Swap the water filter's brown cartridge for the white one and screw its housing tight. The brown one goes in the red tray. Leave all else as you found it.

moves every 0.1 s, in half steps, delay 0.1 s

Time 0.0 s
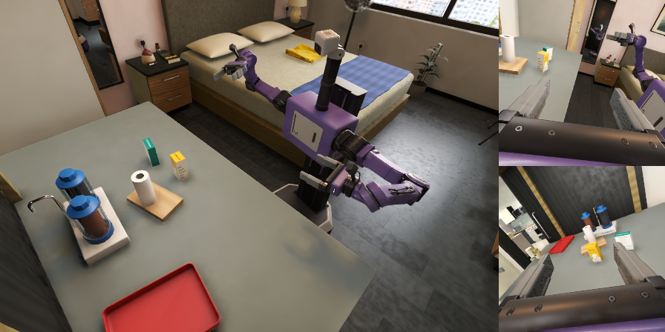C544 R471633533450507413417526550094e510689638 L552651410425507566566492575094e658680415

hold
R500496500 L500496500
R500490500e500490500 L500490500e500490500
R500480500e500480500 L500480500e500480500
R500468500e502468500 L500468500e500468500
R500458500e500458500 L500458500e500458500
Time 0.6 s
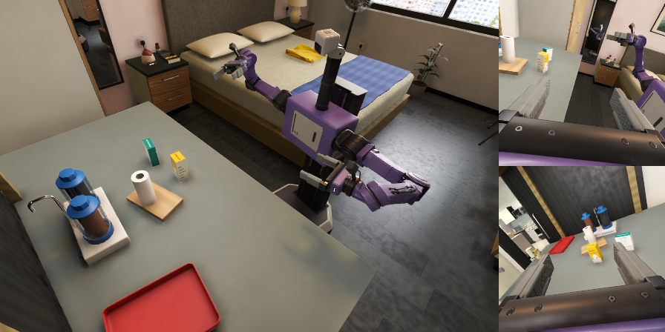C544 R471630532450507413417526550094e510685638 L552647410425507566566492575094e658677415

R500446500e498448500 L500446500e500450500
R500438500e496442498 L500438500e498444500
R500442500e498444498 L500440500e498446500
R500450500e498452500 L500450500e500452500
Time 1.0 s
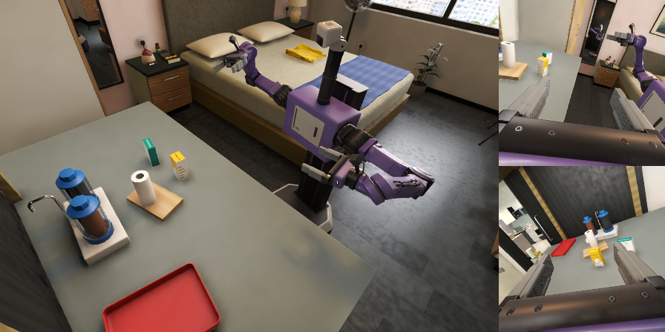C544 R471621532450507413417526549094e509676638 L552638410425507566565492575094e658668415

R500456500e500458500 L500458500e502456500
R500450500e500452500 L500452500e502452500
R500448500e500448500 L500448500e500448500
R502446502e500446500 L500446502e500446500
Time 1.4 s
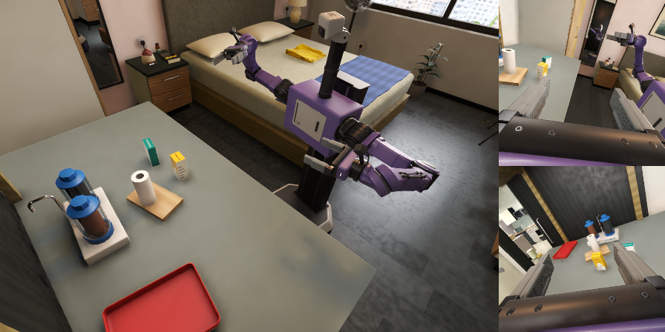C544 R471611532450507413417526550094e509667638 L552629410425507566566492575094e658659415

R502446502e500448500 L500446502e500446500
R500446500e500446500 L500444500e500446500
R500450500e500448500 L500448500e500448500
R500448500e500448500 L500448500e500448500
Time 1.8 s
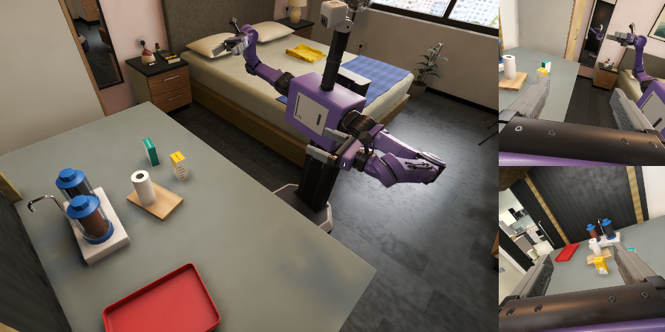C544 R471603533450507413417526550094e509658638 L552620410425507566566492575094e658650415

R500450500e502450502 L500452500e502450500
R500446500e500446500 L502446500e500446500
R500446500e500446500 L500446500e500446500
R500446500e500446500 L500446500e500446500
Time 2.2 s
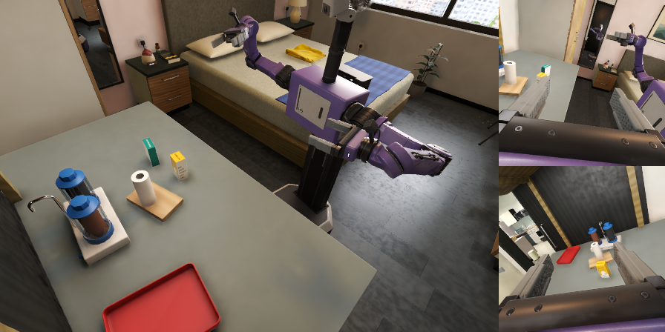C544 R471593532450507413417526550094e509648638 L552611410425507566566492575094e658640415

R500448500e500446500 L500448500e500446500
R500444500e500444500 L500444500e500446500
R500446500e500446500 L500446500e500446500
R500448500e500448500 L500448500e500448500
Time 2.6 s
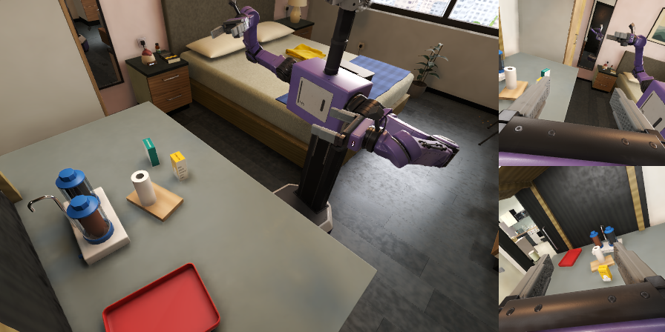C544 R471584532450507413417526550094e509639638 L552601410425507566566492575094e658631415

R500450500e500450500 L500448500e500448500
R500452500e502452502 L500452500e502450500
R500458500e504454504 L500458500e502452502
R500468500e504464504 L500470500e504464502
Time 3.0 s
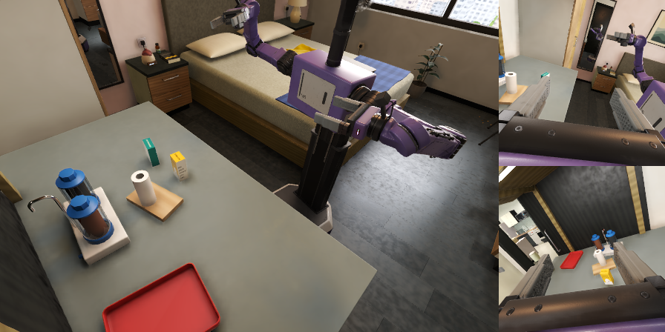C544 R471574532450507413417526550094e510630638 L552592410425507566566492575094e658622415

R500480502e504478502 L500480502e502478500
hold
L500496500
hold
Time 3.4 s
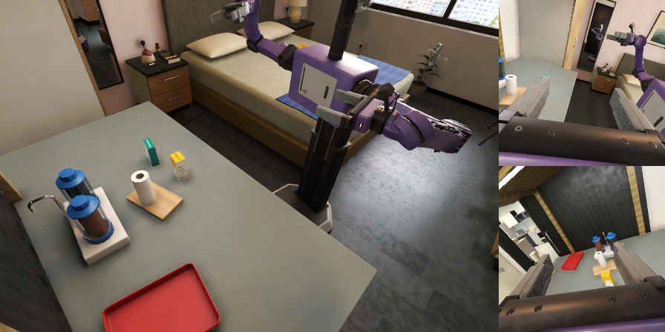C544 R471572533450507413417526550094e510627638 L552589410425507566566492575094e658619415

hold
hold
hold
B506500505
B517500514
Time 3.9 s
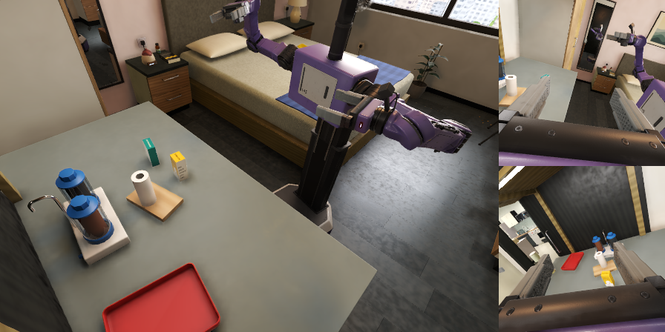C544 R471571532451507413417526549094e509627638 L552589410425507566565492575094e658619415

B531501526
R491504487 B544501535
L491506487 B554502543
B561503548
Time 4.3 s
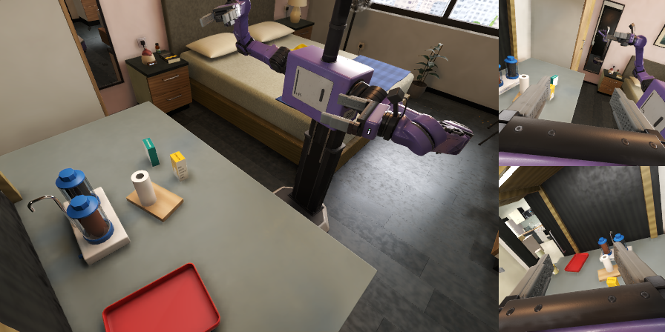C544 R457572505461507408412526540094e487627618 L551589393418507557556492582094e656619410

B564503552
R504498498 B565503550
B562503548
B556502545
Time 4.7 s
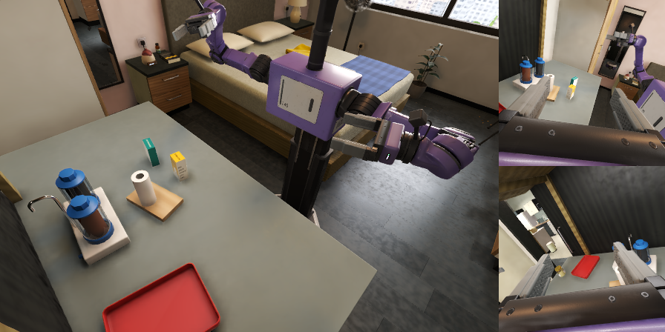C544 R443572466475507403407526526094e456627583 L553589369411507544544492590094e654619403

B547502537
B537501529
R505496512 B524501519
L505496510
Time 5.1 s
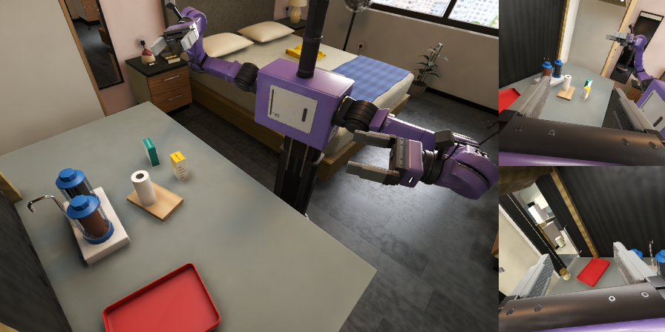C544 R437572445482507402406526519094e440627560 L554590357408507537537492593094e653619398

hold
hold
hold
hold
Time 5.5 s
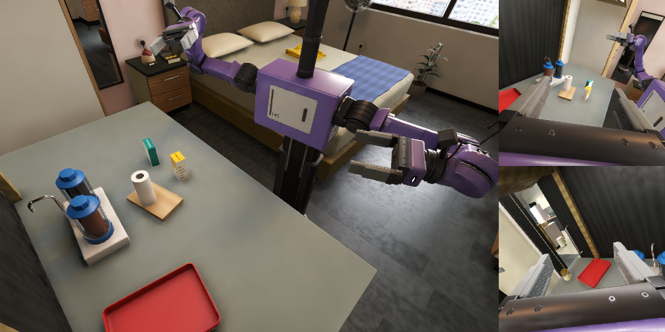C544 R438571448482507402405526519094e440627560 L555589359408507538537492593094e653619398

hold
hold
hold
hold
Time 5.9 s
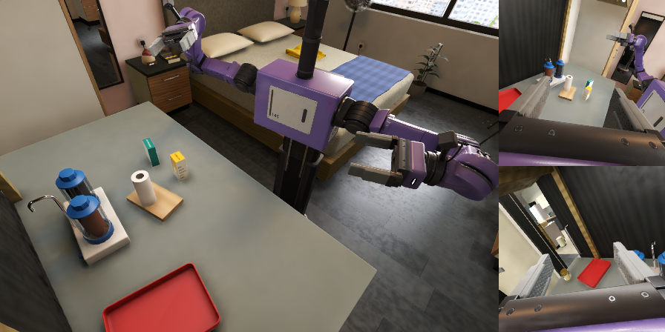C544 R438572447482507402405526519094e440627559 L555589358408507538537492593094e653619398

hold
hold
hold
R495510492502502500500
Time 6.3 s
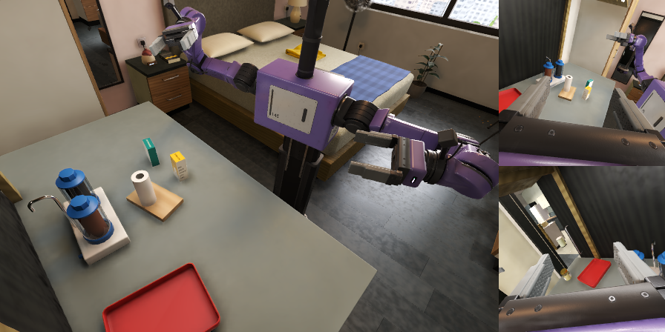C544 R438572447482507402406526519094e440627559 L555589358408507538537492593094e654619398

R491520485504502500500
R479542470508506499500
R465562453512508499500
R456584438518512498500
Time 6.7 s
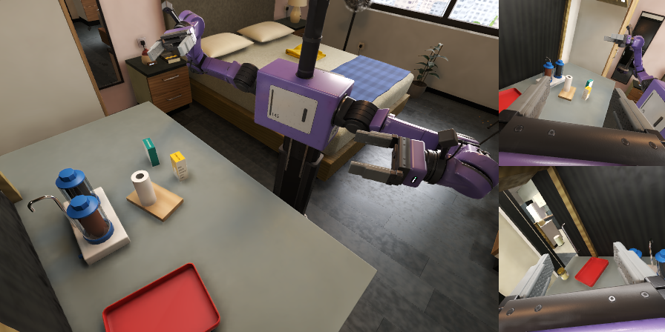C544 R435578442479511403406526523094e439626559 L555589358408507537537492593094e654619398

R449596428520514498500
R447604425520516498500
R445604423520518498500
R445604425520518498500
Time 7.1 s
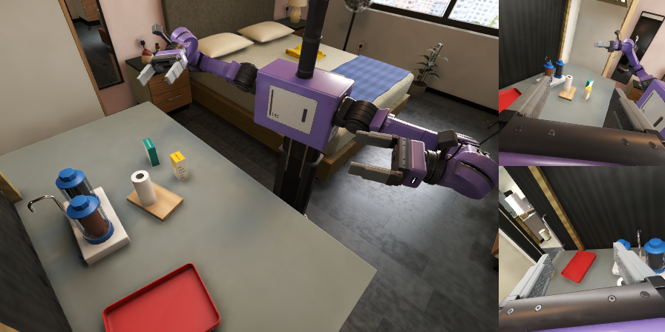C544 R425595429471523407409524534094e436622554 L555589358408507537537492593094e654619398

R445604425520518500500
R445606425518518500500
R445606423518518500500
R445604425518520500500
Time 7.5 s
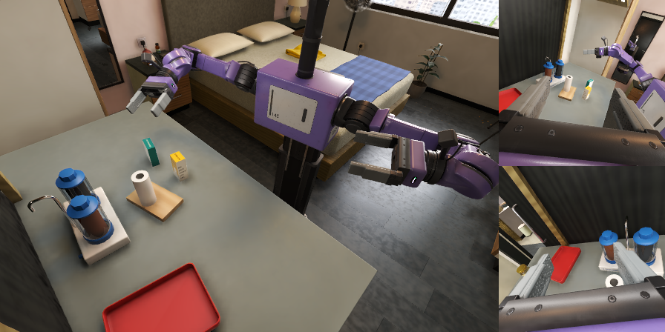C544 R414616414460535415414519548094e432615545 L555589358408507537537492593094e654619398

R445602425518520500500
R445602425516520502500
R445602425516520502500
R445602425516520502500e488490393
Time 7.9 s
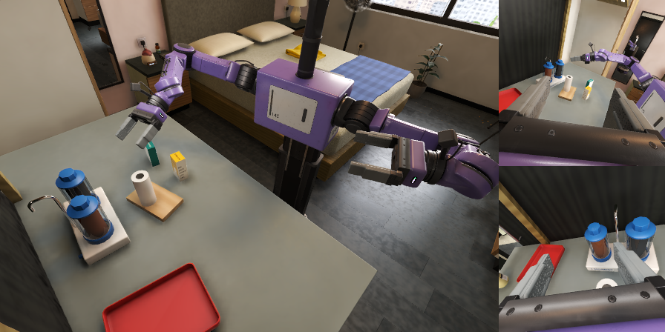C544 R404634401450543425420512559094e428609529 L555589358408507537537492593094e654619398

R445602425514520503500
R445602425514522503500
R447600427514522505500
R451590432513520505500
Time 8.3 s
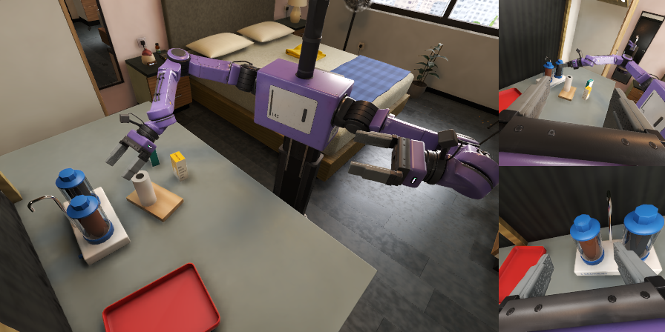C544 R394652388441549436429505570094e427610508 L555589358408507537537492593094e654619398

R458580440511516505500
R468558455506512503500
R477538472504510504500
R489518487
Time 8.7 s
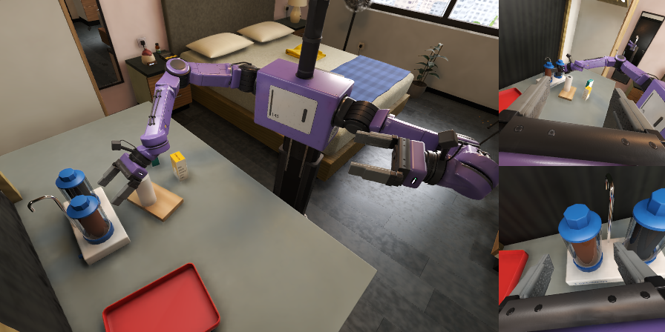C544 R389662380436550442433500575094e430613494 L555589358408507537537492593094e653619398

hold
hold
hold
hold
R493502495
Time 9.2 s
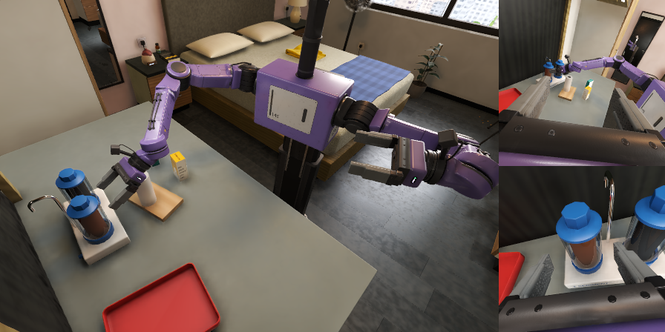C544 R389663380435550443434500575094e430614492 L555589358408507538537492593094e653619398

R487508491
R478516482
R471522473
R463524467
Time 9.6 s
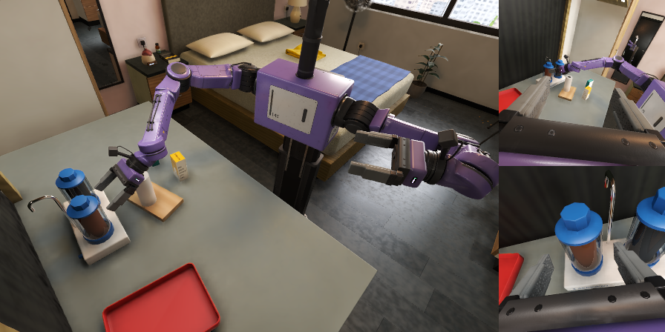C544 R385665377435550443434500575094e431616489 L555589358408507537537492593094e653619398

R461522466
R461520466
R463516467
R467512471500500498500
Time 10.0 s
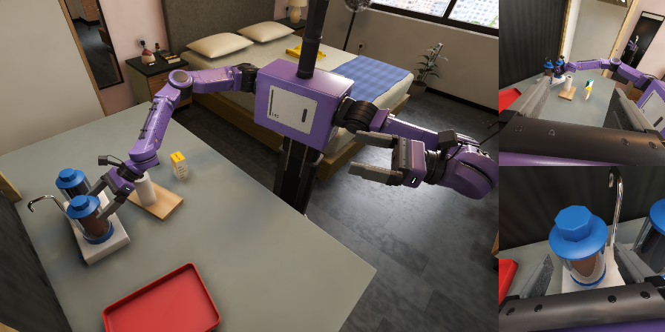C544 R379669372435550443434500575094e435621481 L555589358408507537537492593094e653619398

R474508476
R482506484
R489502489
hold
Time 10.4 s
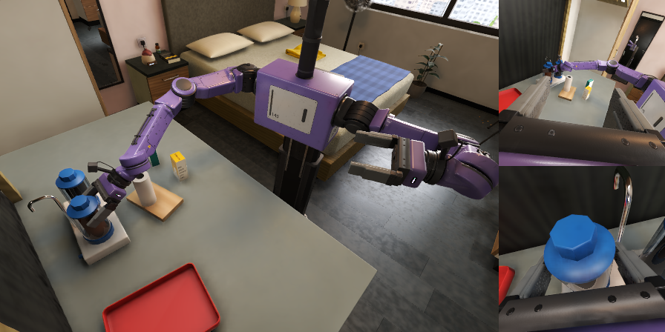C544 R374670368435551443434500575094e438624476 L555589358408507537537492593094e653619398

hold
hold
R498500500500500502460
R498500500500500500460
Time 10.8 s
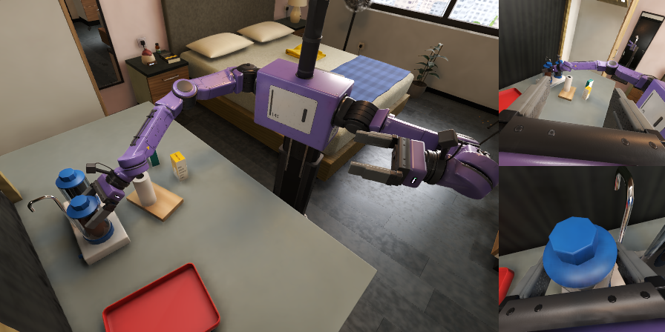C544 R374670367435550443434500575092e438624475 L555589358408507538537492593094e653619398

R500500500500500500460
R500500500500498500490
R500500500500498500490
R500500500500498500490
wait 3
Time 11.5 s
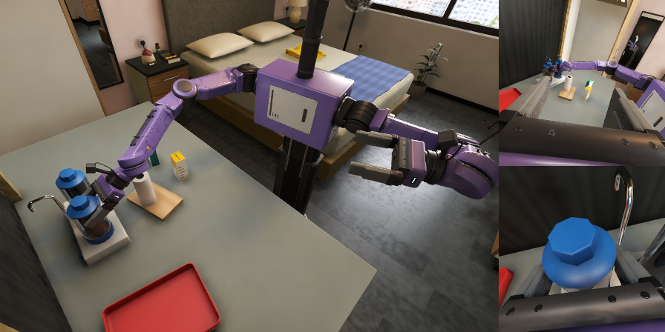C544 R374670367435550443434500575085e438624475 L555589358408507538537492593094e653619398

hold
R500496500
R500490500
R500482500502500502500
R500472500502500504500
R500466500
R502464502503498506500
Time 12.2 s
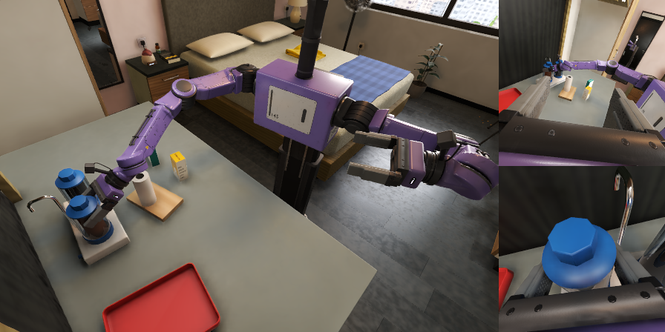C544 R373669367435551444435501576085e438623476 L553590357408507538537492593094e653619398

hold
R511468505
R509472505507500511500
R507476505507500511500
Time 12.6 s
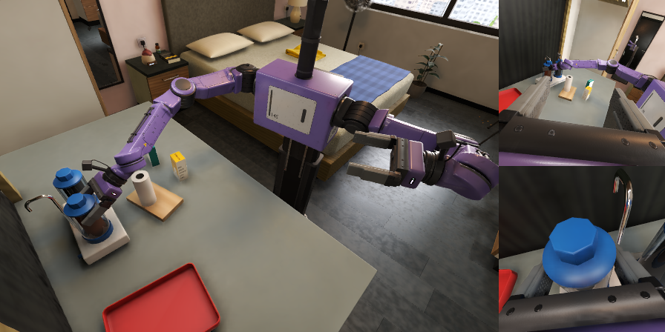C544 R373667367436551443434501575085e438622476 L554589358408507538537492593094e653619398

hold
hold
R507486505507500509500
R507484505509500511500
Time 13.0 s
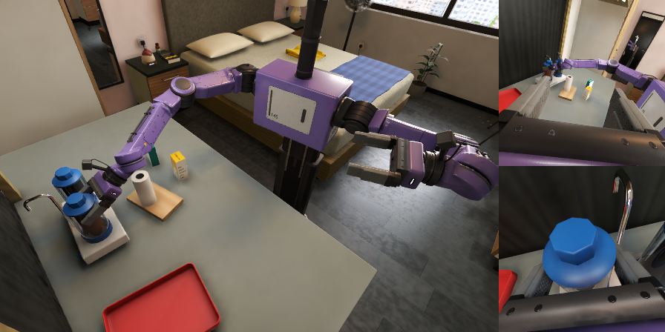C544 R373667367435551443434501575085e438621476 L554590358408507538537492593094e653619398

hold
hold
R507486505507500509500
hold
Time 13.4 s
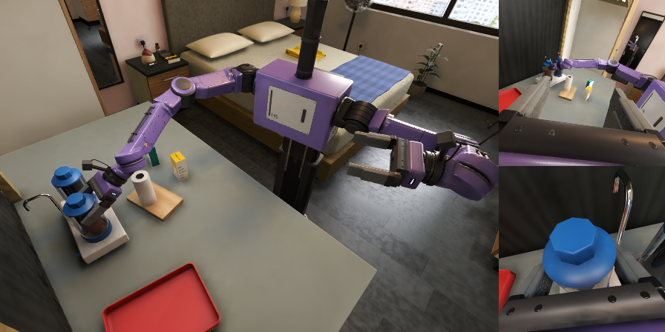C544 R373667367435551444434499575085e438621476 L554590358408507538537492593094e653619398

R507486507
hold
hold
R507484505507500509500
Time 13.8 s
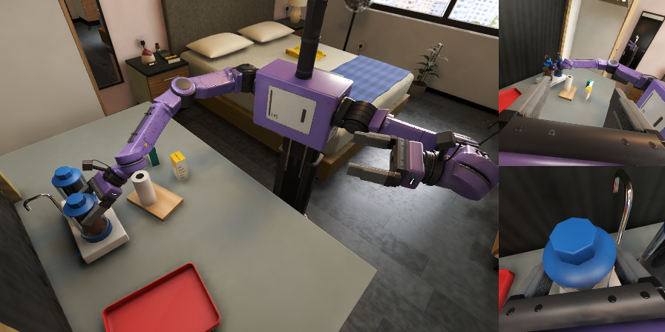C544 R373667367435551444434498575085e438621476 L554590358408507538537492593094e653619398

R509484505
R517482506507498511500
R527482508507494511500
R539480508507488511500
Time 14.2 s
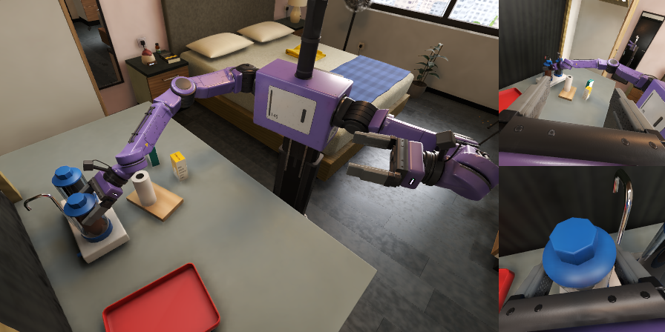C544 R375666367435550444433497575085e438620477 L554590357408507538537492593094e653619398

R551480507507484511500
R563478508505478512500
R573480505505472512500
R579484505505466512500
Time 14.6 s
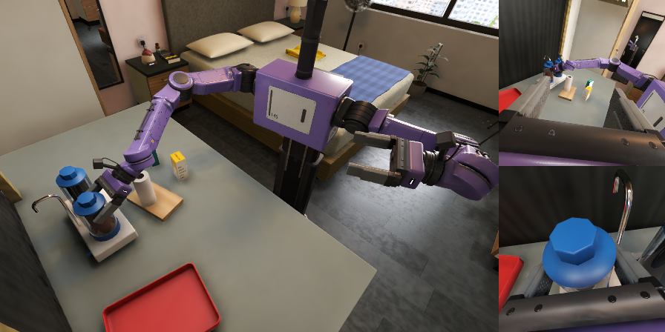C544 R385666367443550435423495564085e434618483 L554590358408507538537492593094e653619398

R582484500505462510500
R582486498505460510500
R580484495505460510500
R575484491505460510500
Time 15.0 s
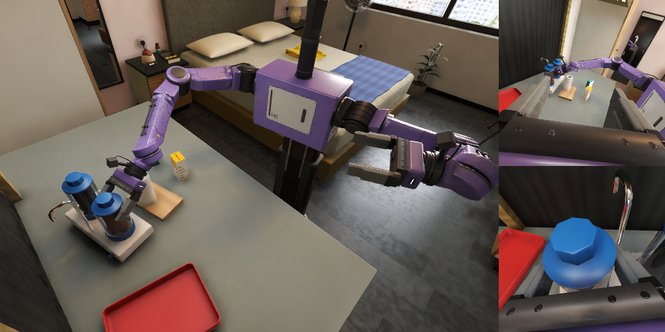C544 R399666366461550423410495543085e431616489 L554590358408507538537492593094e653619398

R573484489503460510500
R571484489503460510500
R567484490503460512500
R562482492503462512500
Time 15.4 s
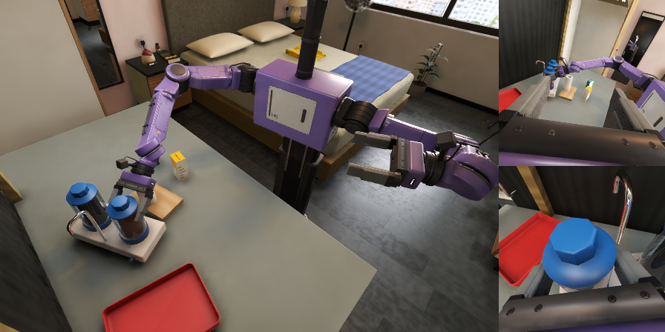C544 R411666364482551416402496519085e431614490 L554590357408507538537492593094e653619398

R558482493501462512500
R560480494501462512500
R562480496499462510500
R564480502497462510500
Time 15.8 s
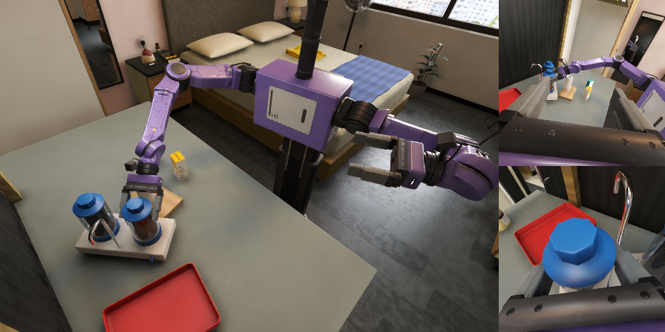C544 R421666362500553415400496497085e431616491 L554590357408507538537492593094e653619398

R571482509495462509500
R582482518497466508500
R591482528497470508500
R599484533497474510500
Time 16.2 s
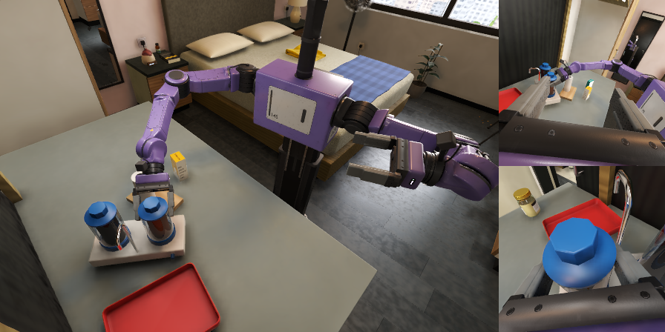C544 R435666364519552417403497476085e429622493 L554590357408507538537492593094e653619398

R602484537495478511500
R602484539495484509500
R602484539
R600486535
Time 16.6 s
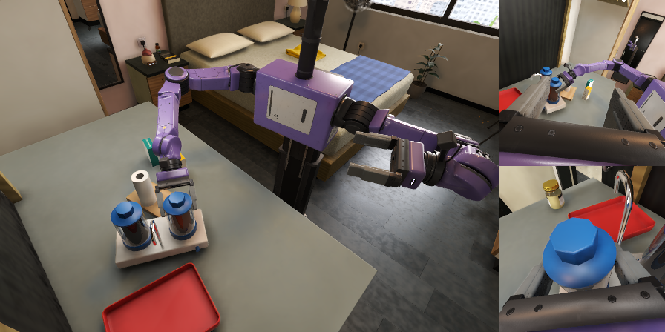C544 R452666370527552419406496466085e428619497 L554590357408507538537492593094e653619398

R595486529
R587484524495498509500
R574484519495500511500
R564486516495504511500e494534501
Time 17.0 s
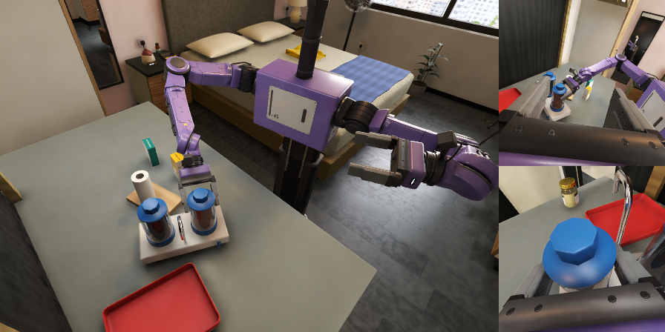C544 R470666374526553419406497467085e431609495 L554590357408507538537492593094e653619398

R563484512495508511500e488570501
R569484510493514509500e489580495
R577482507493520507500e504560474
R583480502493526509500e514544455
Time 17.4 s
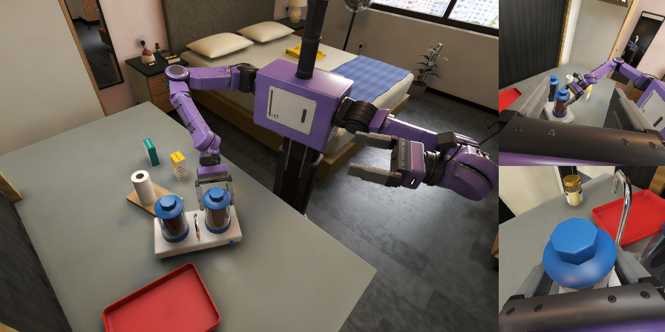C544 R480666375518554418403496476085e430620493 L554589358408507538537492593094e653619398

R578482499493530509500e523526442
R568482496493534511500e532508431
R554484495493536509500e539496426
R542484494495538511500e541488428
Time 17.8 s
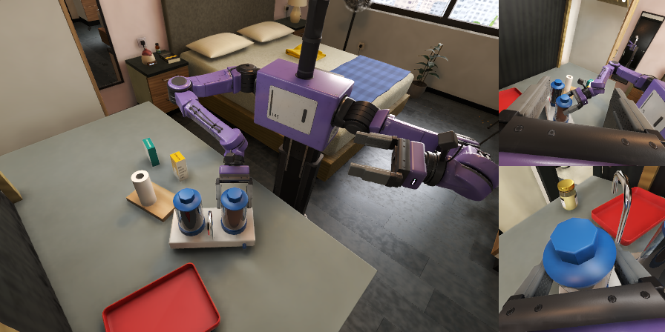C544 R493665374496553415400495502085e435625481 L554590357408507538537492593094e653619398

R532486495495538511500e548482429 Le502502500
R526492496497538512500e550478433 Le502502500
R518494496497536510500e549470441
R512498497497532510500e545476450
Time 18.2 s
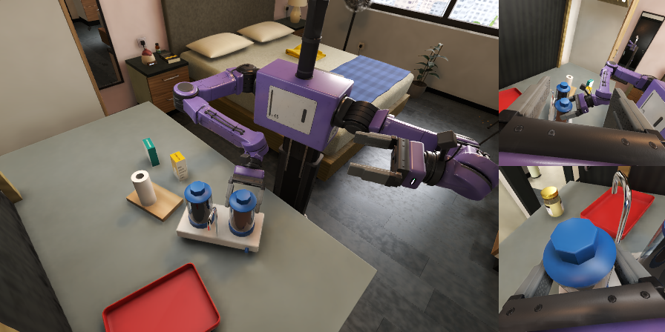C544 R497666372475552418404495526085e444623469 L554590358408507537537492593094e653619398

R506498499497526510500e542480458
R502496500499522512500e535482467
R502498504501516512500e528480475
R502498504501510512500e520488482
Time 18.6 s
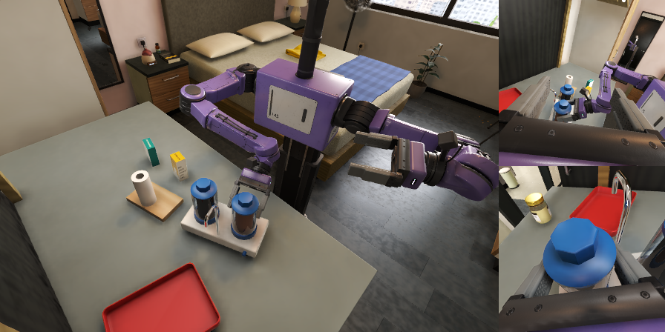C544 R497667371464551422408495539085e450622462 L554590358408507538537492593094e653619398

R502500504501506510500e513492489
R500502502499502508500e507496493
R498506502501500506500e502496500 Le500500502
R498502502500498504500e500496500
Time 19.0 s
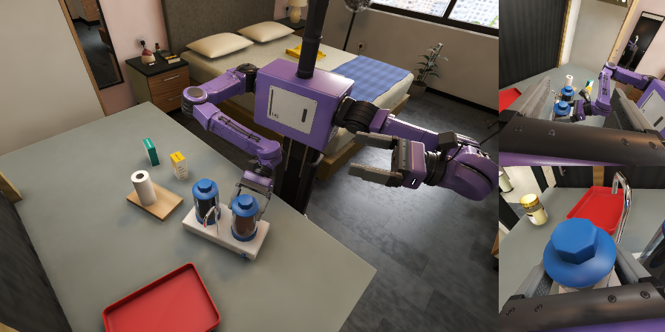C544 R497670371463550421409497541085e450624462 L554590357408507538537492593094e654619398

R498498502503500506500e502494498
R498498502502500504500e498496502 Le498498500
Re498496502
Re498494502
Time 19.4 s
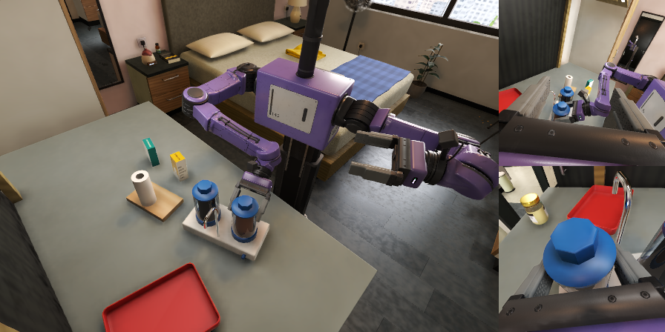C544 R497670370463550421409496540085e450624462 L555589358408507538537492593094e654619398

Re498494502
Re498494502
Re498494502
Re498494502
Re498494502
Re498494502
R498506500497500494510e498494502
Re500494500
hold
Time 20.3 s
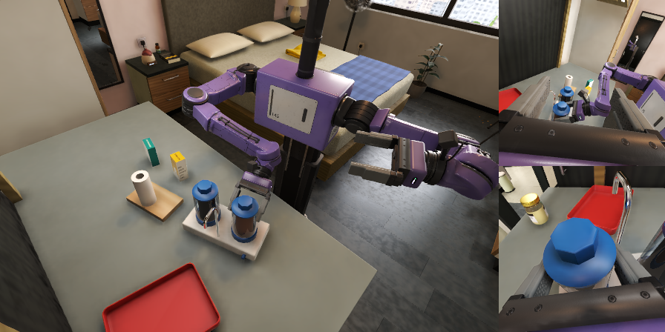C544 R497670370464549421409498540094e450623462 L555589358408507538537492593094e654619398

hold
R501504506 L498502500496500500478
R505500512502500500500 L496504500488502501500
R510494525 L488510503470502503500
